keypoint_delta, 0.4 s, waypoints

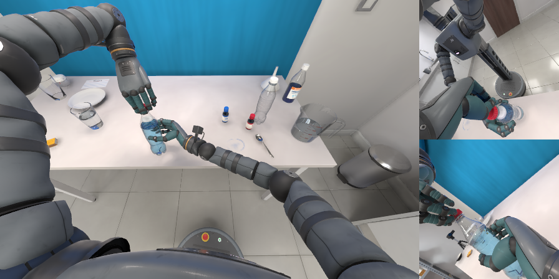R -214 402 341, -99 0 -13, -13 -1 99, 48, tips 16 18 124, 21 81 125, 4 80 125, -12 78 122, -27 76 109. L -216 293 339, 1 100 0, -38 0 93, 0, tips 25 -52 118, 16 -53 125, 4 -54 125, -12 -49 120, -28 -52 110. Camera 529, 0 80 60, 100 0 0

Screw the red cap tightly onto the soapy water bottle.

R500501498498503514501501486t492524493i500482497m501491498r501496500l500500500 L502479498494500499500500502t495483490i503519491m500508496r500501500l500503500
